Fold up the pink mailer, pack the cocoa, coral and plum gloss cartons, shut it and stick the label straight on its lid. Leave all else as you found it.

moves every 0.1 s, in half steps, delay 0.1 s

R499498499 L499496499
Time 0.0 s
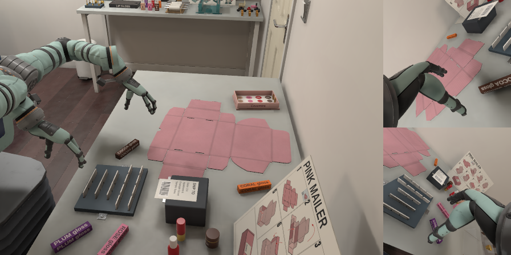C534 R425634406500600500597500476081t513490603i518589604m503590605e413566342 L459649494500600500403500524080t513510603i518411604m503411605e381616548

Lm500501500
Li498500500m500516499
R496496499 L496496499i496500500m500537488
Li496500500m501548468
Li497500500m502537463
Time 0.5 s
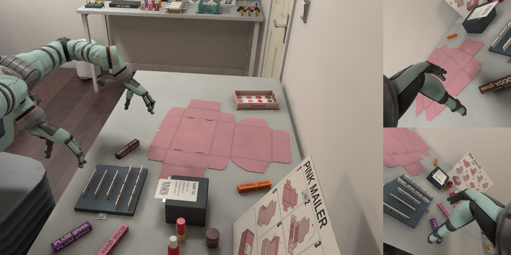C534 R425634406500600500597500476081t513490603i518589604m503590605e413566342 L459649493500600500403500524074t513510603i515411604m503437600e381616548

Lm501517472
hold
Lm500502494
Lm500500496
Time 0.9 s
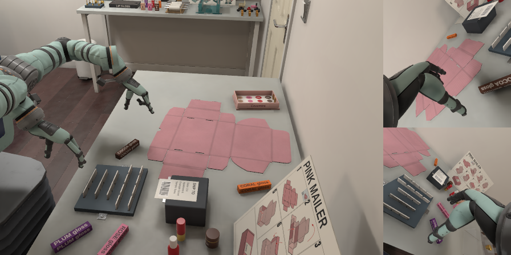C534 R425634406500600500597500476081t513490603i518589604m503590605e413566342 L459649493500600500403500524061t513510603i513411604m505463566e381616548

Rm500499500
Ri498500500m500484499
Ri496500500m500463488
Ri496500500m501452468
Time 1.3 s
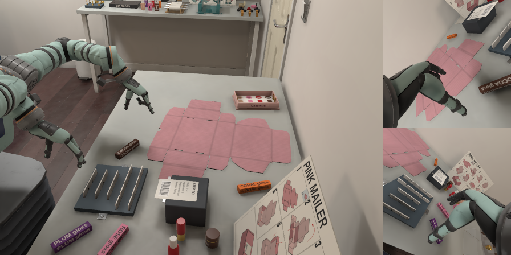C534 R425634406500600500597500476081t513490603i517589604m503581605e413566342 L459649493500600500403500524061t513511603i513411604m505463563e381616548

Ri497500500m502463463
Rm502483472
hold
Rm500498494
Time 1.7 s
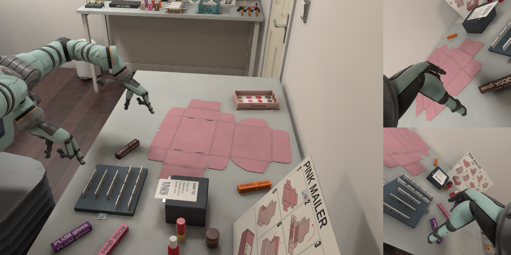C534 R425634406500600500597500476061t513490603i513589604m505537568e413566342 L459649493500600500403500524061t513511603i513411604m505463563e381616548

Rm500500496
hold
R494502500504502504500
R489508503508502511500m500500499e503510492
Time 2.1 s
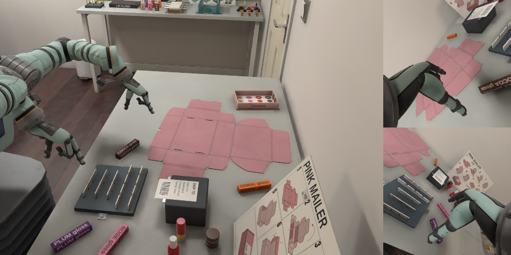C534 R425634407499600500597501475061t513489603i513589604m505537563e413566342 L459649493500600500403500524061t513511603i513411604m505463563e381616548

R483512503513504519500e503514486
R476514507517506526500e506522480
R470516512522510534500e506526477
R463516517529514541500e505530470
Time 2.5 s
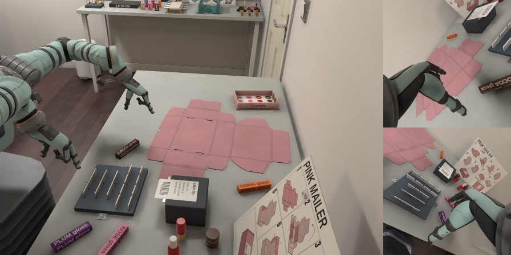C534 R421637409483598511594520473061t513489603i513589604m505537562e414570339 L459649493500600500403500525061t513511603i513411604m505463563e381616548

R456510524536518549500e505538462
R453500532543522556500e505546459
R454488539549528561500e502550453
R460470545554536567500e498552452
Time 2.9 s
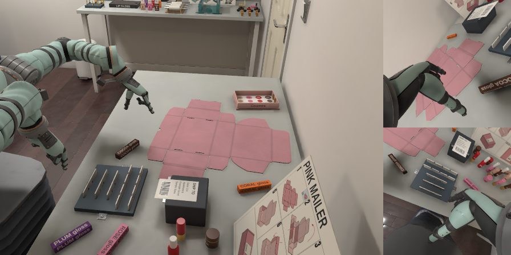C534 R410638416452577543574561471061t513489603i513589604m505537562e415577332 L459649493500600500403500525061t513511603i513411604m505463563e381616548

R474450548560546573500e494558448
R495430547563554579500e489560446
R525410540565562584500e485560447
R558398528567570588500e481560449
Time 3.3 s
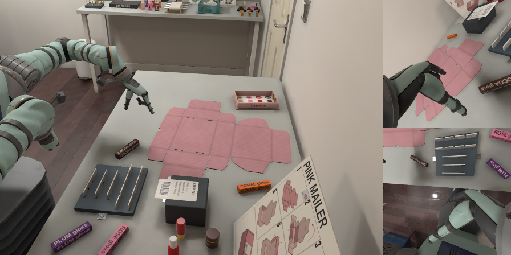C534 R406627427446526580527595487061t513489603i513589604m505537562e414589321 L459649493500600500403500525061t513511603i513411604m505463563e381616548

R592396508565576593500e478562452
R626404483563582595500e475560457
R653424454561584600500e474556462
R669452424560586604500e474554464
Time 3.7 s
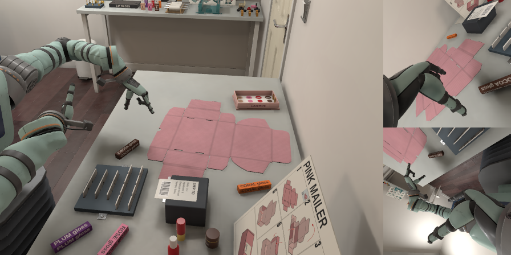C534 R433601428517458589462581545061t513489603i513589604m505537562e409600311 L459649493500600500403500525061t513511603i513411604m505463563e381616548

R674490395555586605500
R663526369553586605500
R640558357550584605500e471542473
R609584357548578604500e475540480
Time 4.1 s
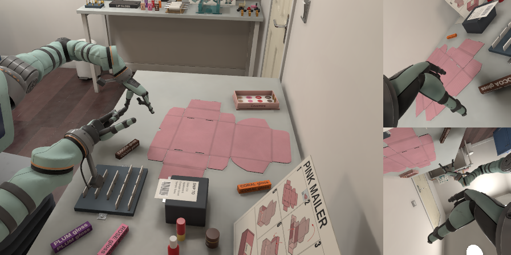C534 R473603402591478536467518593061t513489603i513589604m505537562e403609304 L459649493500600500403500525061t513511603i513411604m505463563e381616548

R575596368545570601500e480532486
R544596387541564597500e486524491
R517590411539558591500e493518499
R495576435537550584500e500512503
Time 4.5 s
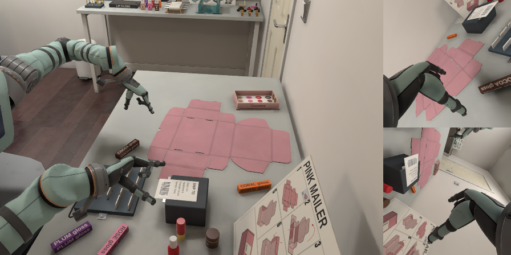C534 R487623376592538494514481597061t513489603i513589604m505537562e398616300 L459649493500600500403500524061t513511603i513411604m505463563e381616548

R481562455534542578500e504508504
R471550470530536571500e507504507
R465536484525530563500e507502507
R462524492522522554500e508502509
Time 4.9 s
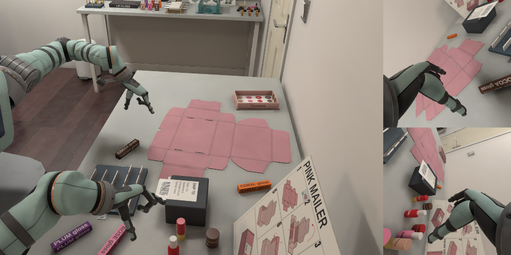C534 R483640365550586487557479580061t513489603i513589604m505537562e398618300 L459649493500600500403500524061t513511603i513411604m505463563e381616548

R462516498519518548500e507502507
R466510500515514541500e507502507
R470504501511510531500e506502506
R477502500508506523500e504502504
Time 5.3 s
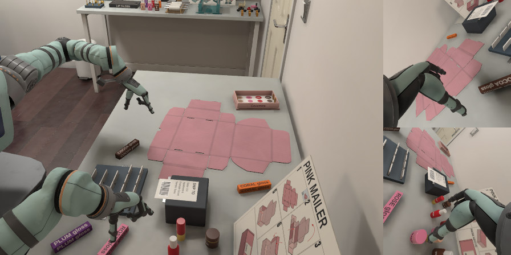C534 R474645365513599496573493568061t513489603i513589604m505537562e399618301 L459649493500600500403500524061t513511603i513411604m505463563e381616548

R483500500505504517500e504502504
R489498500503502509500
hold
hold
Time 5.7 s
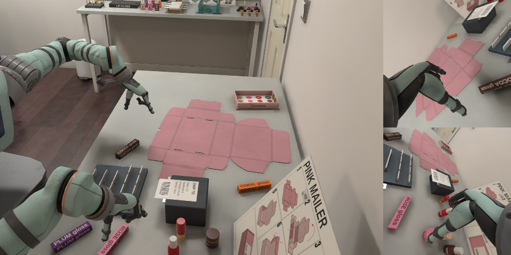C534 R470646365500600500576500565061t513489603i513589604m505537562e399619302 L459649493500600500403500524061t513511603i513411604m505463563e381616548

hold
hold
hold
R496494499
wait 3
L499498499
L500502497496496501500e509510497
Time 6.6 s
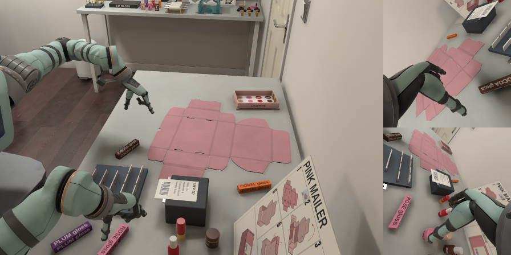C534 R470646365500600500576500565061t513489603i513589604m505537562e399618302 L459649493500600500403500524061t513511603i513411604m505463563e381616548

L499510493493490504500e509526497
L500518486487486507500e513542493
L502524476483482511500e521556488
L505534462479480515500e536568479
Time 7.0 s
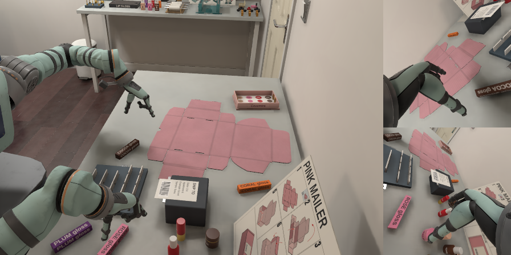C534 R470645365500600500576500565061t513489603i513589604m505537562e399618302 L460652492497600494402498518061t513511603i513411604m505463563e383621547

L509536441476482515500e550574468
L512536415476484518500e564580457
L513530393477488520500e580580442
L511520371480494517500e591574425
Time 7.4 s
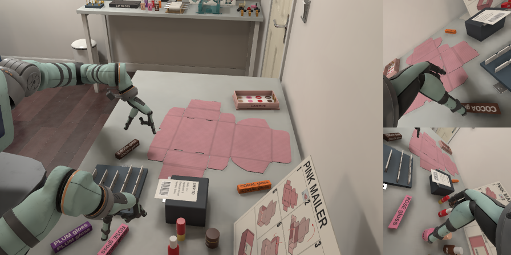C534 R470646365500600500576500565061t513489603i513589604m505537562e399618302 L462662475485595473401485505061t513511603i513411604m505463563e393637540

L505508353486500514500e604562409
L495498340496508507500e612546394
L484492337509518494500e610528381
L474480344519526482500e603508374
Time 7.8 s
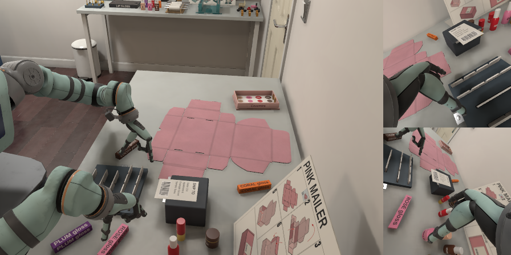C534 R470646365500600500576500565061t513489603i513589604m505537562e399618302 L463664446476591467403477507061t513511603i513411604m505463563e416650521

L466470354520528472500e592490374
L462462372519526465500e576476381
R497496500 L460458391516524462500e561470390
L461460412512520463500e546466404
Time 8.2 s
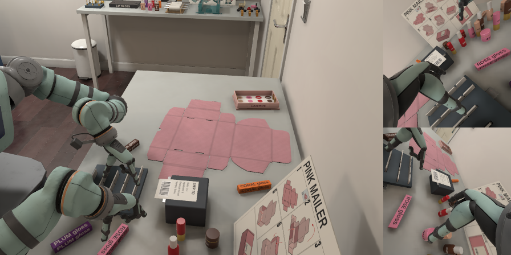C534 R470646365500600500576500565061t513489603i513589604m505537562e399618302 L456658412493599487403497525061t513511603i513411604m505463563e436648494

L467464432509516469500e532468424
L472470452505514476500e519474445
L481480471503510483500e510484468
L490490490
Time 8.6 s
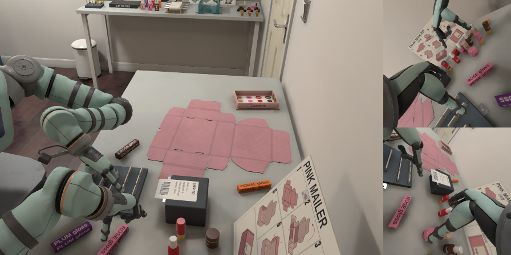C534 R470646365500600500576500565061t513489603i513589604m505537562e399618302 L450652398514599493408516537061t513511603i513411604m505463563e444641476

hold
hold
hold
L496496501
L496494501
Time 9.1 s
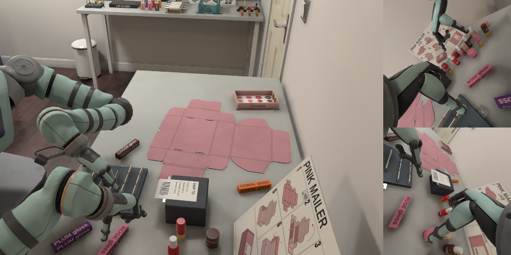C534 R470646365500600500576500565061t513489603i513589604m505537562e399618302 L450651398516599494409517538061t513511603i513411604m505463563e445640474

L494492503
hold
hold
hold
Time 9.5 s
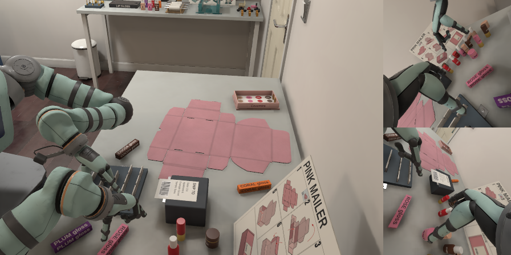C534 R470646365500600500576500565061t513489603i513589604m505537562e399618302 L450651398516599493409517538061t513511603i513411604m505463563e445639474

B500502500
B500507500
B500514501
B500523502
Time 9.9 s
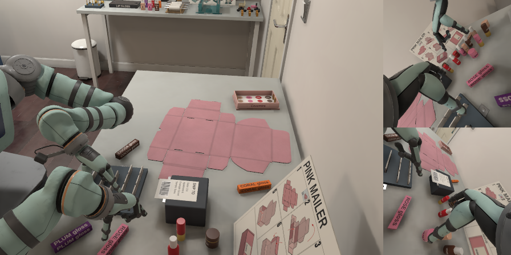C534 R470646365500600500576500565061t513489603i513589604m505537562e400618303 L450651398516599494409517538061t513511603i513411604m505463563e446639476

B499532502
B499539502
B500545502
B500551503
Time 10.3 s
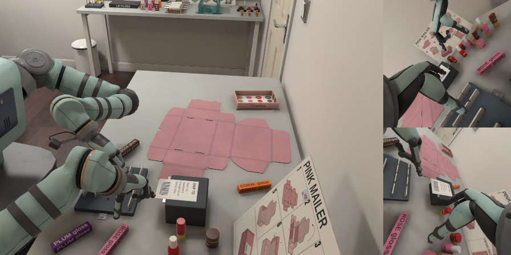C534 R474646382500600500576500565061t513489603i513589604m505537562e403618316 L453651415516599494409517537061t513511603i513411604m505463563e448639490

B499556503
B499561504
B499565504
B499567504
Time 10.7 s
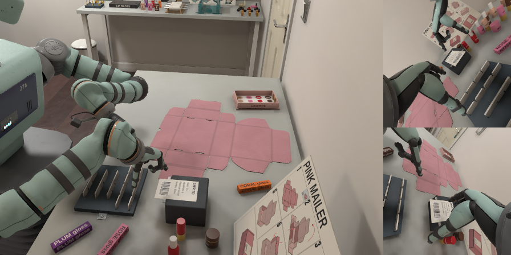C534 R479646404500600500575500566061t513489603i513589604m505537562e410618341 L459651437516599494408517536061t513511603i513411604m505463563e453639514

B499568504
B499569504
B499569504
B499567504
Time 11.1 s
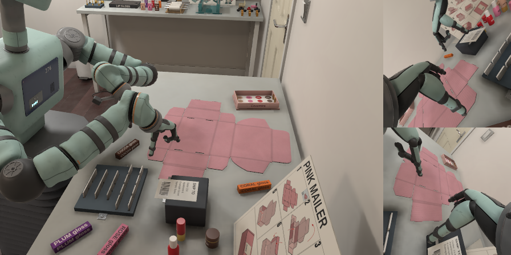C534 R487646440500600500574500567061t513489603i513589604m505537562e418618371 L466651472516599494408517535061t513511603i513411604m505463563e459639545

B499564504
B499561503
B499557503
B499551503
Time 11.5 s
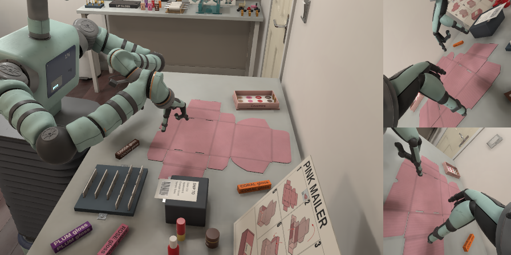C534 R494646470500600500573500568061t513489603i513589604m505537562e425618400 L472651502516599494408517534061t513511603i513411604m505463563e464639575

B499545503
B500538502
B500531502
B500524502
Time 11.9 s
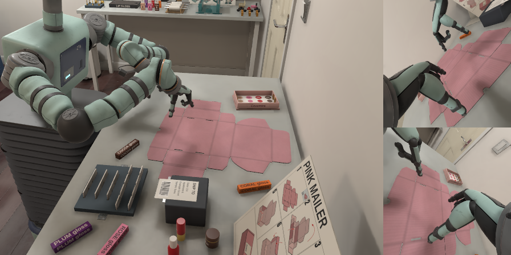C534 R498646490500600500573500569061t513489603i513589604m505537562e430618421 L476651522516599494407517533061t513511603i513411604m505463563e468639596

B500516501
B500507500
hold
hold
